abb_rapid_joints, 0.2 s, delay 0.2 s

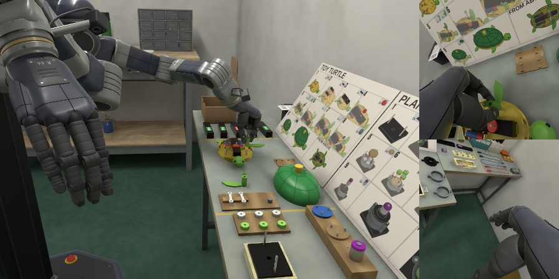R joints -31 81 55 105 -65 -97 -35, 494 -316 245, 0 0 -100, 89 -45 0, 96, tips 15 -12 123, 21 106 124, 4 106 125, -13 107 122, -28 104 102. L joints 45 70 -81 83 32 -91 82, 587 310 61, 0 0 -100, -66 -75 0, 1, tips 15 -36 124, 16 -59 126, 6 -45 64, -10 -42 57, -21 -41 52. Torso joints 495. Camera 755 -599 436, -28 88 -38, 95 32 3
T_ROB_R: MoveAbsJ [-31.5,80.9,55.0,105.4,-64.9,-96.8,-34.6], vmax, fine, tool0;
T_ROB_R: g_MoveTo 96.0;
T_ROB_R: Set_thumb [15.0,-12.0,123.1];
T_ROB_R: Set_index [21.1,105.6,124.2];
T_ROB_R: Set_middle [4.0,106.3,125.3];
T_ROB_R: Set_ring [-12.5,106.7,121.6];
T_ROB_R: Set_little [-28.1,104.4,102.2];
T_ROB_L: MoveAbsJ [44.6,70.2,-80.9,82.8,32.1,-91.3,82.1], vmax, fine, tool0;
T_ROB_L: g_MoveTo 1.5;
T_ROB_L: Set_thumb [15.5,-35.6,124.3];
T_ROB_L: Set_index [16.2,-59.3,125.7];
T_ROB_L: Set_middle [6.4,-44.9,64.4];
T_ROB_L: Set_ring [-9.7,-41.5,57.5];
T_ROB_L: Set_little [-21.5,-40.7,52.4];
Set_torso [495.0];

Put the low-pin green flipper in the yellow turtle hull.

T_ROB_L: MoveAbsJ [44.7,68.9,-81.6,82.1,30.9,-90.1,82.3], vmax, fine, tool0;
T_ROB_L: g_MoveTo 0.5;
T_ROB_L: Set_thumb [15.4,-42.3,122.3];
T_ROB_L: Set_index [17.2,-51.5,123.4];
T_ROB_L: Set_middle [6.4,-45.0,64.5];
T_ROB_L: Set_ring [-9.7,-41.7,57.3];
T_ROB_L: Set_little [-21.2,-40.7,52.4];
